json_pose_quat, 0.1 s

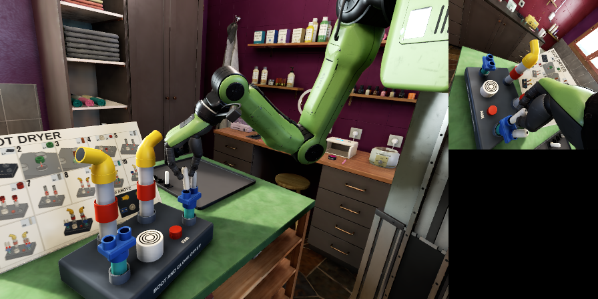R 427 -252 206, -11 -13 -98, 98 -20 -8, 6, tips 15 34 124, 24 57 126, 7 54 125, -10 43 56. Base. Camera 521 273 431, -32 -90 -30, -95 31 7
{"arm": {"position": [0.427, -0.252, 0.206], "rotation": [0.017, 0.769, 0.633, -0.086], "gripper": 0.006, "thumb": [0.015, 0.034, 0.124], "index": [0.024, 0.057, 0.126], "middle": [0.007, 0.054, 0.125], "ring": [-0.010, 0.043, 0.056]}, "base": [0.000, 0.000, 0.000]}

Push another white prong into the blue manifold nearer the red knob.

{"arm": {"position": [0.427, -0.251, 0.203], "gripper": 0.000, "thumb": [0.014, 0.042, 0.122], "index": [0.023, 0.053, 0.124], "middle": [0.006, 0.050, 0.123]}, "base": [0.000, 0.000, 0.001]}
